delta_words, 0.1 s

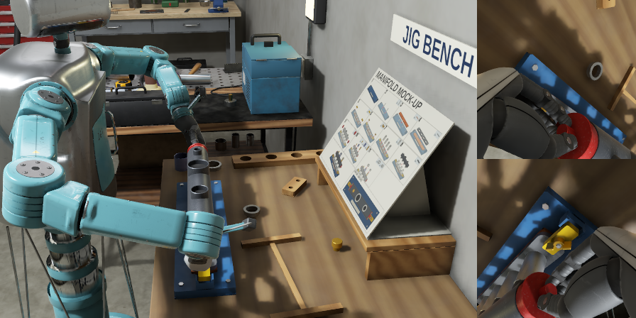R -82 574 867, -8 7 99, -16 98 -8, 5, tips 15 34 124, 17 59 126, 4 50 124. L -122 577 1285, 11 1 -99, -34 -94 -5, 5, tips 18 -35 124, 23 -57 125, 4 -52 125. Base. Camera 713, 0 43 90, 100 1 0

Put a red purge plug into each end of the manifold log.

R away 4 tipaway 0 close 5t505517493i503483493m500499500 L near 5 tipaway 0 close 5t504481493i497517492m500501500 B500500500
